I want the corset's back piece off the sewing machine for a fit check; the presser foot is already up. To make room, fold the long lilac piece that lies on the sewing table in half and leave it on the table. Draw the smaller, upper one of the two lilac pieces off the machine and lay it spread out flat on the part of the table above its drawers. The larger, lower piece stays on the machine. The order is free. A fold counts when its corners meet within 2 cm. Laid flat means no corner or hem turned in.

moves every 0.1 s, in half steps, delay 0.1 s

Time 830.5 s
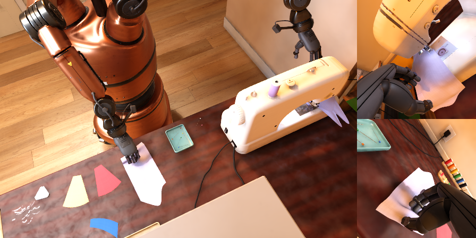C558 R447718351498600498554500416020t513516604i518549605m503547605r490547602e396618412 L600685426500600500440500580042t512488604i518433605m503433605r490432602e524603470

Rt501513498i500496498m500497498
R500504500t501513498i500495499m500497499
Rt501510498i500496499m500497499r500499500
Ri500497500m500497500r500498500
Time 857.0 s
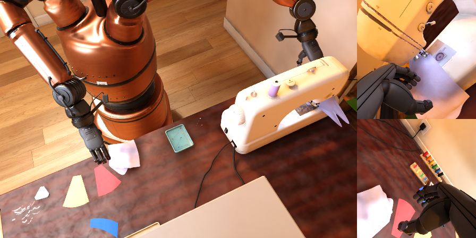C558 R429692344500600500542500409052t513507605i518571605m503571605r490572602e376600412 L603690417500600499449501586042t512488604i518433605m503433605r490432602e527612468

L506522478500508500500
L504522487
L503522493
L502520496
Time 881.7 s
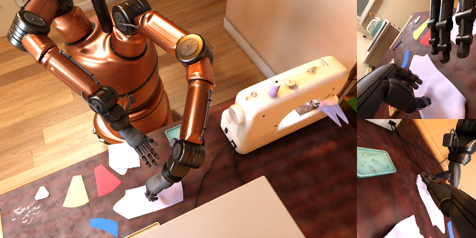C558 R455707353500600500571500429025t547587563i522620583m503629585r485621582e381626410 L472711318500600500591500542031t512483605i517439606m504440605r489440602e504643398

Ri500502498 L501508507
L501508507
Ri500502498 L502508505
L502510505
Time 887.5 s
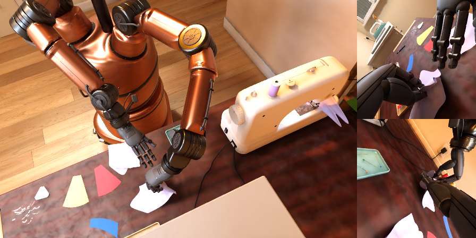C558 R454706353503600494560494420025t547587563i522621581m503629585r485621582e388618415 L473701320499600500591501542000t513468604i518456605m503456605r489462602e507637402

R495490496492526494500e514488513 L511470505
R495494496494516495500e501498503 L505482504
R498496499497506496500
hold
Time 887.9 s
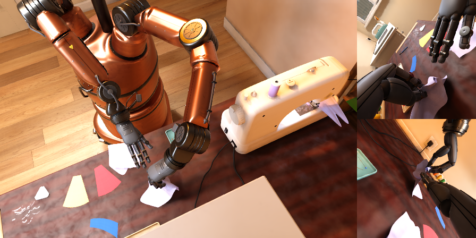C558 R453704351506599487546486412025t547587563i522621581m503629585r485621582e394614419 L475695321499600500591501542000t513468604i518456605m503456605r489462602e507634403

R500500500
hold
R499502497502500501500 L500500500
R495514487504498506500 L504506502
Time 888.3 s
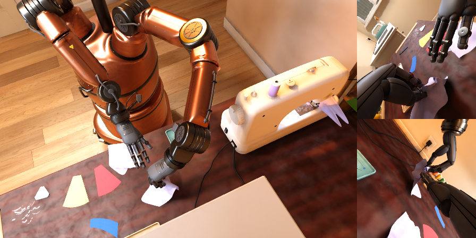C558 R453705351506599487545486412025t547587563i522621581m503629585r485621582e393614419 L475695321499600500591501542000t513468604i518456605m503456605r489462602e507634403

R492524472505496513500 L507510503
R490530462506496516500 L511514505
R485532457506496514500 L509514504
R481534456508496515500 L509514504e502500501
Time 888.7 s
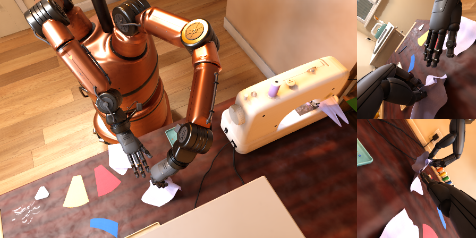C558 R451710345497600491548494412025t547587563i522621581m503629585r485621582e396621417 L477698322499600500591501542000t513468604i518456605m503456605r489462602e508636404

R484532459507496517500 L511514505
R487530467506496514500 L511514505
R492528476504496511500 L509514504
R497526483 L509514504
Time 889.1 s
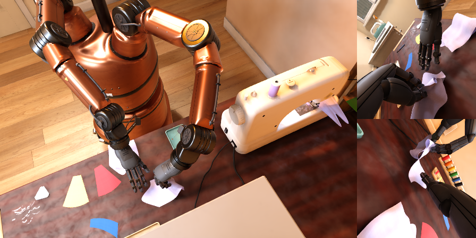C558 R448717337487599497551504414025t547587563i522621581m503629585r485621582e393637411 L479701323499600500591501542000t513468604i518456605m503456605r489462602e509636404

R501524489 L509514504
R501524494 L508512506
R502522496500500500500 L506510505
R501512498 L505506503
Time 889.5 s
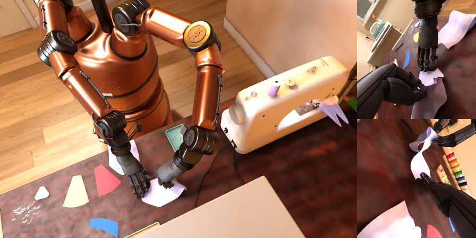C558 R448723335486599497551505414026t547587563i522621581m503629585r485621582e394645410 L481704324499600500591501542000t513468604i518456605m503456605r489462602e510638405

R502506501
Rm501498503
hold
R499502502m502497504
R496502500m502496505 L498504499
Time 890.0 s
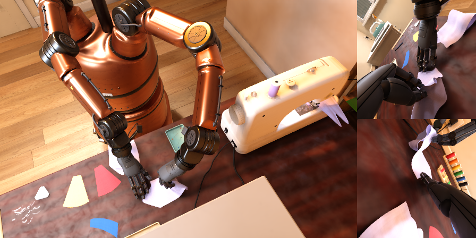C558 R449723334486599496551504414027t547587563i522621581m503631583r485621582e395646410 L481705324499600500591501542000t513468604i518456605m503456605r489462602e510639405

R490502497 L495510497
R482502496502502501500m501495505 L491514496
R473504491502504501500 L488514497
R468504489502504501500m499495505 L483512494
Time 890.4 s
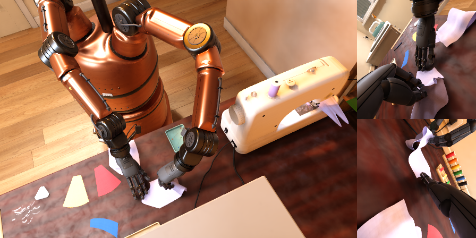C558 R447723333486599496551504414026t547587563i522621581m505631584r485621582e394646410 L480707324499600500591501542000t513468604i518456605m503456605r489462602e510640404

R467504491504504502500 L480512490
R465504490504506502500m498495506 L477512489
R466504488 L477510489
R468504489502504501500 L477506489
